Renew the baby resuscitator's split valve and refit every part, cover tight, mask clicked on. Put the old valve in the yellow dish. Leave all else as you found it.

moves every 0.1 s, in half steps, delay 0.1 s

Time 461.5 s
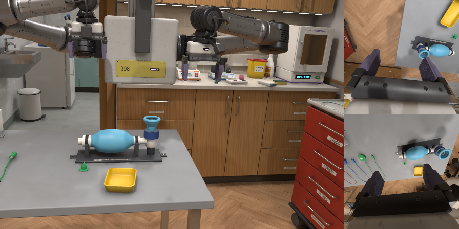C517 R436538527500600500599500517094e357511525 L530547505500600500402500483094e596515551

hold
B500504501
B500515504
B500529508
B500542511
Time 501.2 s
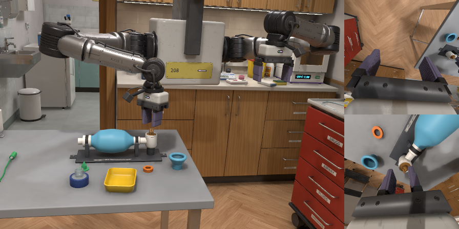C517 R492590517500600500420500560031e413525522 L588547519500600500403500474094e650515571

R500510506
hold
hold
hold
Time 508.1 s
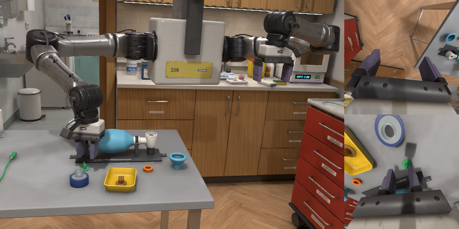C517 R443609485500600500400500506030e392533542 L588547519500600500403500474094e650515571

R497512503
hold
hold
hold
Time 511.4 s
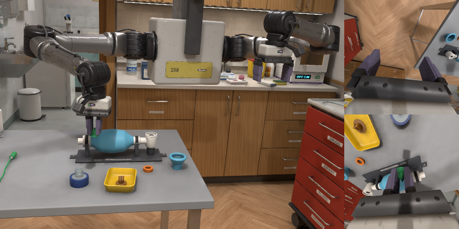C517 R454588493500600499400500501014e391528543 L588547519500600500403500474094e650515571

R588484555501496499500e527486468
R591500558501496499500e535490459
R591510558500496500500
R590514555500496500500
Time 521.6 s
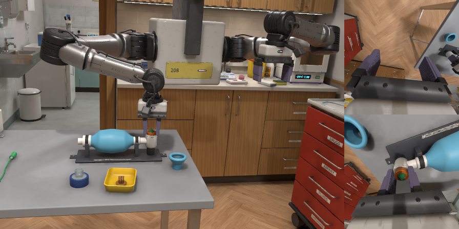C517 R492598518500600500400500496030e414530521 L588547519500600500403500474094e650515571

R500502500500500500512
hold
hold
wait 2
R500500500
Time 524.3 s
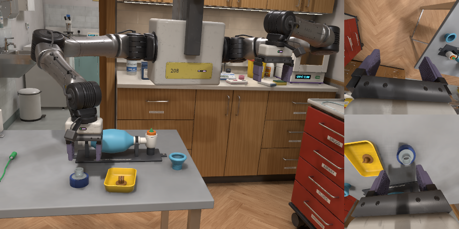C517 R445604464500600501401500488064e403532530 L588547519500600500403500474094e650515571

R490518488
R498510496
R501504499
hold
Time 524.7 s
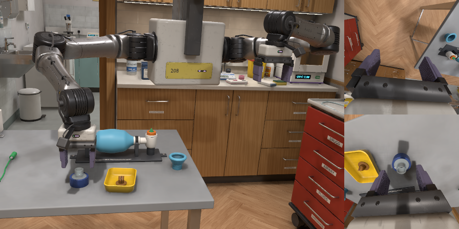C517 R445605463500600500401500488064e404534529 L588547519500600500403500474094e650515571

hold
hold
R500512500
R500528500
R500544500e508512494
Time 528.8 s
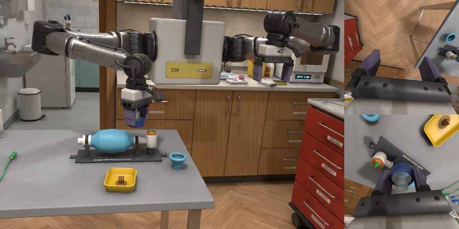C517 R483585508500600499452499412049e407523527 L588547519500600500403500474094e650515571

R548518554501470499500
R529524534501480501500
R510524512501490501500
R501516501
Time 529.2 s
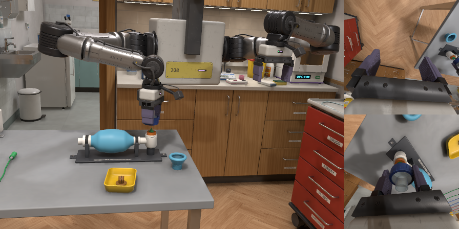C517 R492589518499600500469500405049e412525523 L588547519500600500403500474094e650515571

hold
hold
hold
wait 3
R501508499
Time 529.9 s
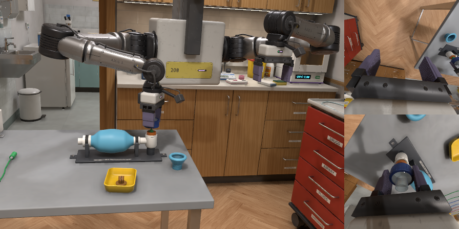C517 R492590518500600500470500405049e412526522 L588547519500600500403500474094e650515571

R503516500
R501522501
R500526500e500506497
R500526500e500506497
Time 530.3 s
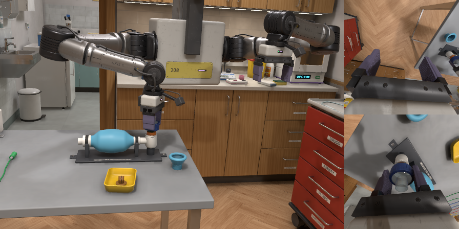C517 R492594518500600500470500405049e413528522 L588547519500600500403500474094e650515571

R500520500e503506497
R500516500
R500512500
hold
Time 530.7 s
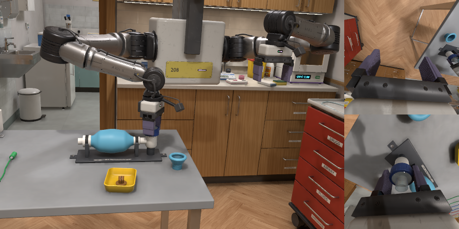C517 R492598518500600500470500405049e414529521 L588547519500600500403500474094e650515571

R500502500
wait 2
R500502500499526499500
R500502500499554499500
R500502500500580500500
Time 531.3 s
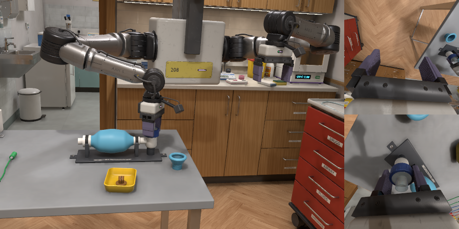C517 R492598518500600500457500410049e414530521 L588547519500600500403500474094e650515571

R500502500500598500500
R500504500500606500500e503506500
R500504500500608500500
R500504500500606500500
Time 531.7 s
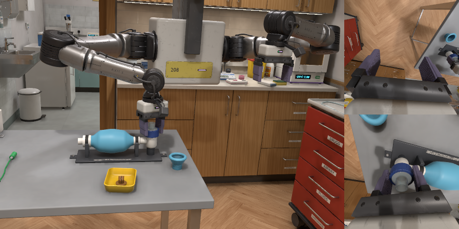C517 R492598518500600500408500461049e413531522 L588547519500600500403500474094e650514571

R501504501500606500500
R501504501500606500500e499506499
R501504501500606500500
R501504501500606500500
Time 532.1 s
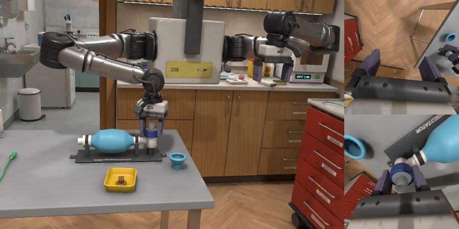C517 R492598518500600500408500540049e413533522 L588547519500600500403500474094e650515571

R503504500500608500500
R503504500500608500500e504506498
R503504500500606500500
R503504500500606500500
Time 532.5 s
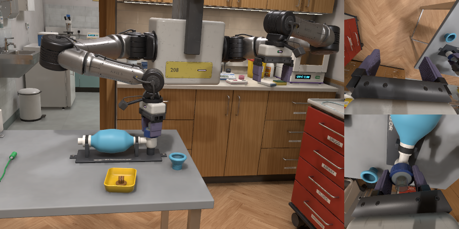C517 R492599518500600500466500594049e412535522 L588547519500600500403500474094e650515571

R503504500500606500500
R503504500500606500500e500508500
R503504500500606500500
R503504500500608500500
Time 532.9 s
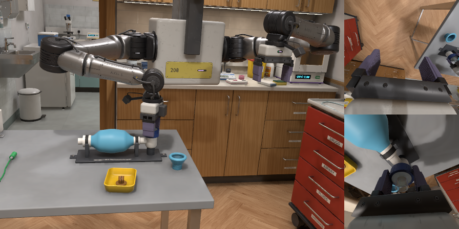C517 R492599518500600500552500585049e412537523 L588547519500600500403500474094e650515571

R504504498500608500500e501504499
R503504497500606500500
R503504497500606500500
R503504497500608500500
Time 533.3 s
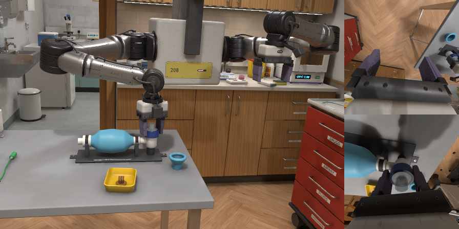C517 R492599518500600500598500521049e412538523 L588547519500600500403500474094e650515571

R501504499500608500500
R501504499500606500500e499508501
R501504499500606500500
R501504499500606500500
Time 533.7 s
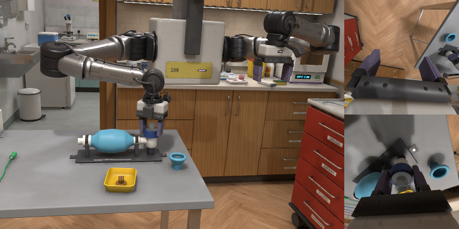C517 R492599518500600500588500452049e411541523 L588547519500600500403500474094e650515571

R501504499500604500500e500506500
R501504499500582500500
R501502499500554500500
R501502499500528500500
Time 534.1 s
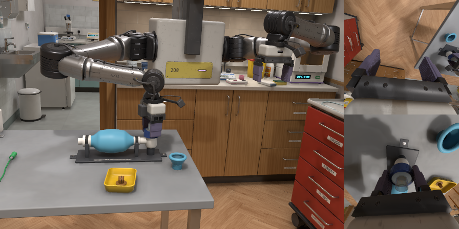C517 R492599518500600500539500408049e411542523 L588547519500600500403500474094e650515571

R501500499500510500511
hold
hold
hold
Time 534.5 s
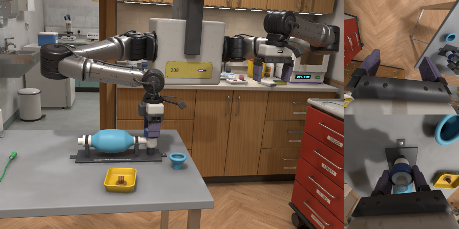C517 R492599518500600500531500405049e411542523 L588547519500600500403500474094e650515571

hold
hold
R499500501500496500500
R499500501500474500500
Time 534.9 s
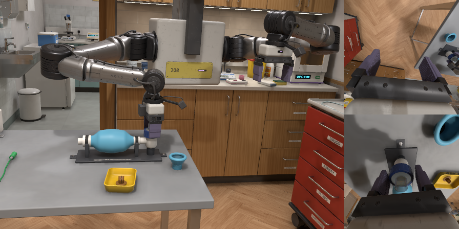C517 R492599518500600500532500405060e411542523 L588547519500600500403500474094e650515571

R500500500500448500500
R500500500500422500500
R500500500500404500500e503486497
R500500500500396500500
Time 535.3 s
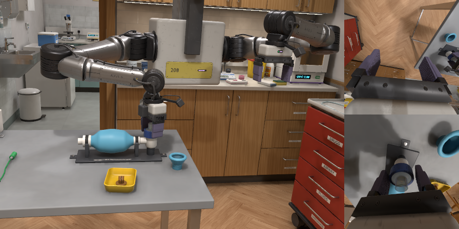C517 R492599518500600500571500429060e412540523 L588547519500600500403500474094e650515571

R499500499500394500500
R500500500500396500500
R500500500500396500500
R500500500500396500500e501490499
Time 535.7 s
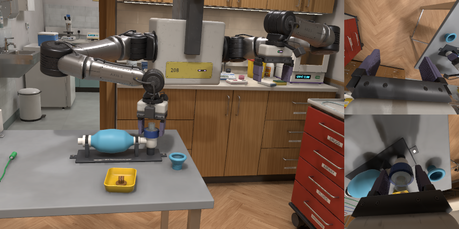C517 R492599518500600500600500502060e412539523 L588547519500600500403500474094e650515571

R500500500500396500500
R500500500500396500500
R500500500500396500500e503486497
R500500500500394500500
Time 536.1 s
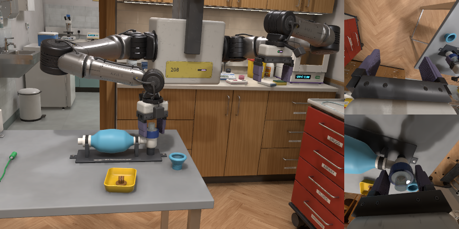C517 R492599518500600500568500573060e412537523 L588547519500600500403500474094e650515571

R500500500500394500500
R500500500500396500500
R500500500499396501500
R500500500499394501500e503490497
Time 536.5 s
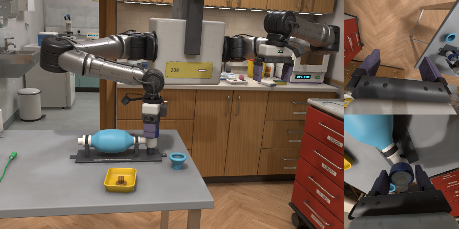C517 R492599518500600500494500600060e412536522 L588547519500600500403500474094e650515571

R500500500500402500460
R500500500500430500460
R500500500500460500460
R500500500500482500460
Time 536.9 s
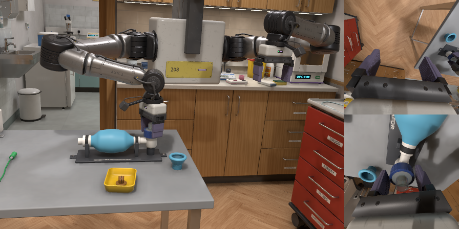C517 R492599518500600500435500576051e413535522 L588547519500600500403500474094e650515571

R501500499500496500460
R501500499500500500490
R501500499500500500490
R501500499500500500490
R501500499500504500500
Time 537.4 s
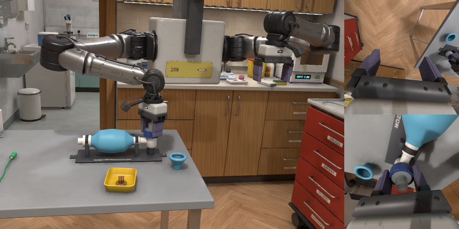C517 R492599518500600500433500574050e413535522 L588547519500600500403500474094e650515571

R501500499500526500500
R501500499500552500500e501496499
R501500499500578500500
R501500499500596500500
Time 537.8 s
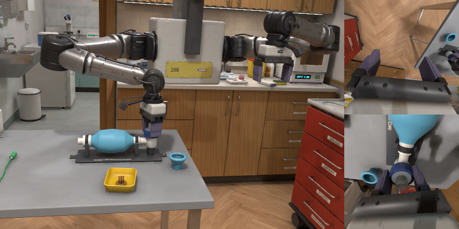C517 R492599518500600500465500593050e413535522 L588547519500600500403500474094e650515571

R501500499500602500500
R500500500500602500500
R500500500500602500500e496504502
R500500500500604500500
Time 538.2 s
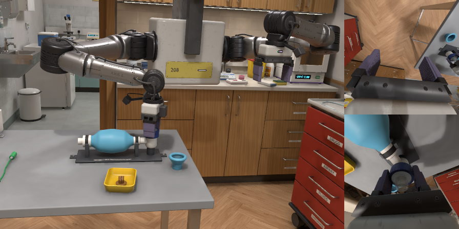C517 R492599518500600500541500591050e412537522 L588547519500600500403500474094e650515571

R500500500500604500500
R500500500500602500500e496504502
R500500500500602500500
R501500501500602500500
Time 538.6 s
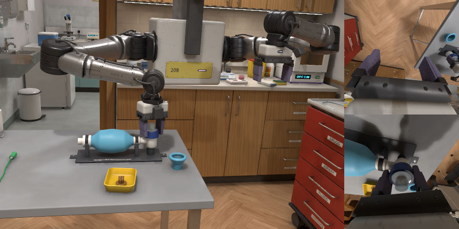C517 R492599518500600500594500535050e412538523 L588547519500600500403500474094e650515571

R501500501500602500500
R501500501500602500500e500502500
R501500501500604500500
R501500501500604500500
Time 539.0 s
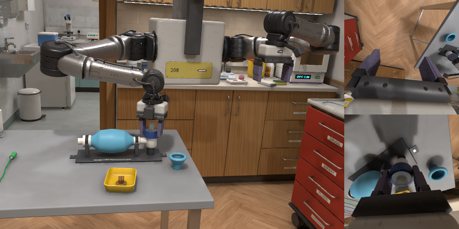C517 R492599518500600500591500458050e411540523 L588547519500600500403500474094e650515571

R503500500500602500500
R503500500500598500500
R503500500500578500500e500504500
R503500500500552500500
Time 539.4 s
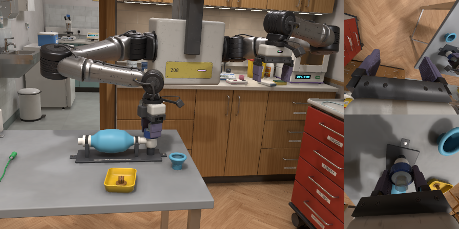C517 R492599518500600500542500409050e411542524 L588547519500600500403500474094e650515571

R503500500500526500500
hold
hold
R503500500500500500511
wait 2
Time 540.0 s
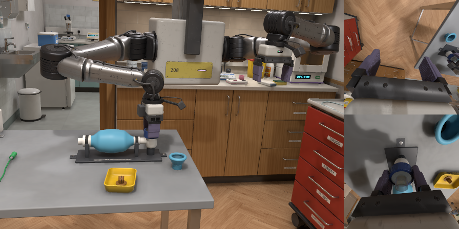C517 R492599518500600500531500405050e411542524 L588547519500600500403500474094e650515571

hold
hold
hold
R500500500500494500500
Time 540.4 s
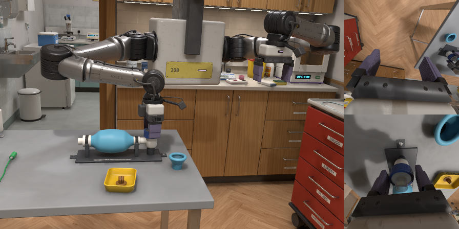C517 R492599518500600500531500405061e411542523 L588547519500600500403500474094e650515571

R500500500500472500500
R500500500500446500500
R500500500500420500500e499490499
R500500500500402500500
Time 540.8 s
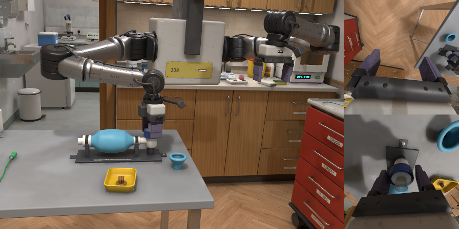C517 R492599518500600500557500418061e411541523 L588547519500600500403500474094e650515571

R500498500500396500500
R500500500500394500500e499490499
R500500500500392500500
R500500500500392500500
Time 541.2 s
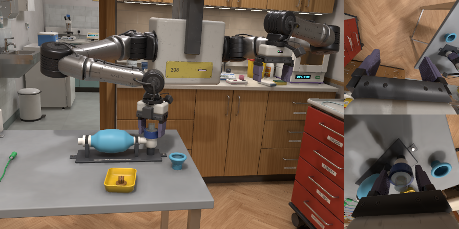C517 R492599518500600500599500485061e412540523 L588547519500600500403500474094e650515571

R500500500500394500500e506488497
R500500500500394500500
R499500499500394500500
R500500500500394500500
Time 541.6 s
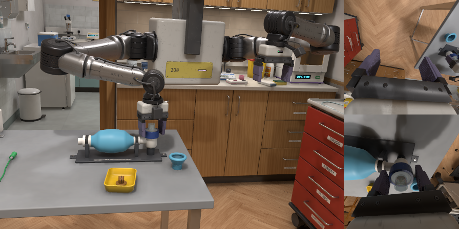C517 R492599518500600500579500562061e412538523 L588547519500600500403500474094e650515571

R500500500500392500500e506488497
R500500500500392500500
R500498500500394500500
R500500500500394500500
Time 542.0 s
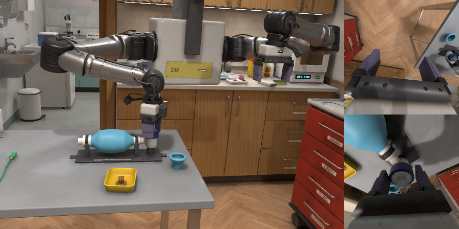C517 R492599518500600500508500600061e412536522 L588547519500600500403500474094e650515571

R500500500500392500500e503486497
R500500500499398501460
R500500500500428500460
R500500500500460500460
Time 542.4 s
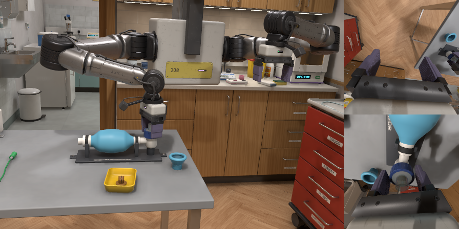C517 R492599518500600500437500577061e413534522 L588547519500600500403500474094e650515571

R500500500500482500500
R500500500500494500460
R501500499500500500490
R501500499500502500490
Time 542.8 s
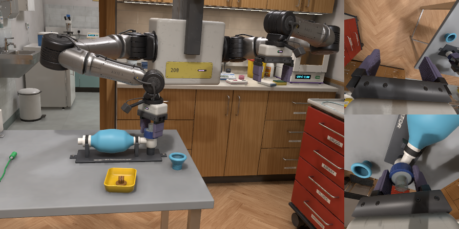C517 R492599518500600500428500569050e413534522 L588547519500600500403500474094e650515571

R501500499499500499490
R501500499499504499500
R501500499500528500500
R501500499500554500500
R501500499499580499500
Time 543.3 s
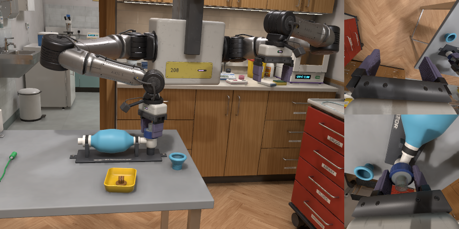C517 R492599518500600500444500583050e413535522 L588547519500600500403500474094e650515571

R501500499500600500500e500502500
R501500499500606500500
R501500499499606499500
R501500499500608500500
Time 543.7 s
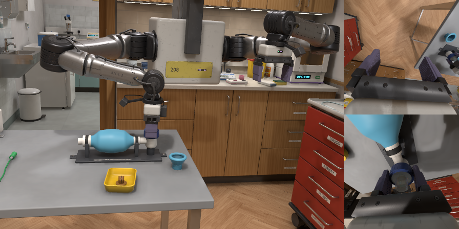C517 R492600518500600500529500596050e412536522 L588547519500600500403500474094e650515571

R501500499500608500500e496506502
R501500499500608500500
R501500499500608500500
R501500499500608500500
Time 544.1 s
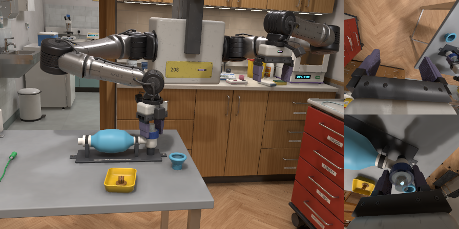C517 R492600518500600500585500553050e412538523 L588547519500600500403500474094e650515571

R501500499500608500500e500502500
R501500499500608500500
R501500499500606500500
R503500500500600500500
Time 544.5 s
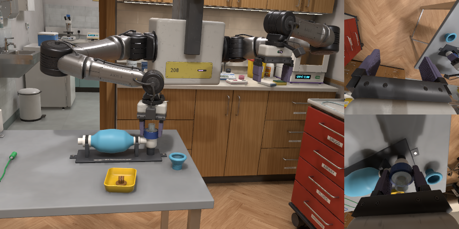C517 R492600518500600500597500474050e411540523 L588547519500600500403500474094e650515571

R503500500500592500500
R503500500500578500500
R503500500500564500500e504500498
R503500500500552500500
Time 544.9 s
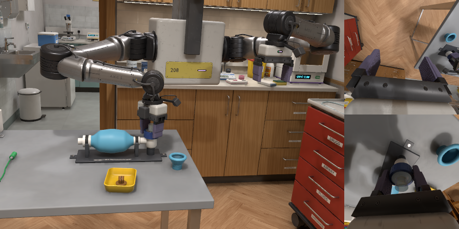C517 R492600518500600500565500424050e411542523 L588547519500600500403500474094e650515571

R503500500500544500500
R503500500500538500500
R503500500500530500500
R501500499500522500500
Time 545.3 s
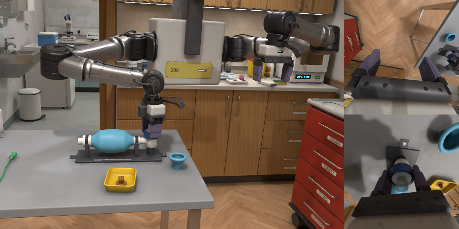C517 R492600518500600500544500410051e411542523 L588547519500600500403500474094e650515571

hold
hold
R500500497500508500513
hold
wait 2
